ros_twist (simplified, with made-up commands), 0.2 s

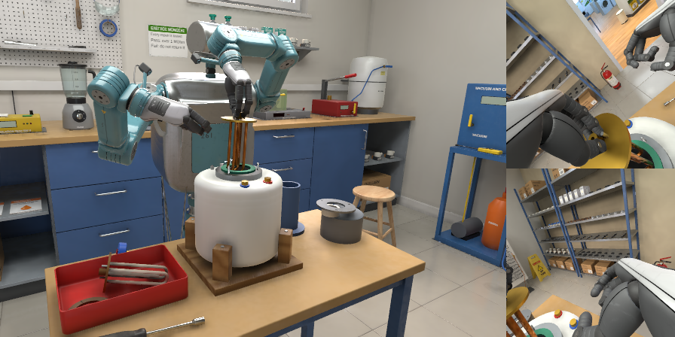R 593 -249 1109, -21 79 -57, 96 26 1, 16, tips 17 25 106, 17 69 108, 6 44 74. L 521 -112 1141, 5 2 -100, -100 -6 -5, 6, tips 18 -35 124, 25 -54 125, 7 -58 125. Base. Camera 1374 -579 1243, -83 50 -26, 51 86 3

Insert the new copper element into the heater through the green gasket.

right_twist: {linear: {x: 0.000, y: 0.000, z: 0.000}, angular: {x: 0.00, y: 0.00, z: 0.00}}
right_gripper: {position: 0.016}
right_thumb: {thumb_x: 0.000, thumb_y: 0.000, thumb_z: 0.000}
right_index: {index_x: 0.000, index_y: 0.000, index_z: 0.000}
right_middle: {middle_x: 0.000, middle_y: 0.000, middle_z: 0.000}
left_twist: {linear: {x: 0.001, y: -0.001, z: -0.152}, angular: {x: 0.00, y: 0.00, z: 0.00}}
left_gripper: {position: 0.000}
left_thumb: {thumb_x: 0.000, thumb_y: 0.000, thumb_z: 0.000}
left_index: {index_x: 0.000, index_y: 0.000, index_z: 0.000}
left_middle: {middle_x: 0.000, middle_y: 0.000, middle_z: 0.000}
cmd_vel: {linear: {x: 0.000, y: 0.000}, angular: {z: 0.00}}
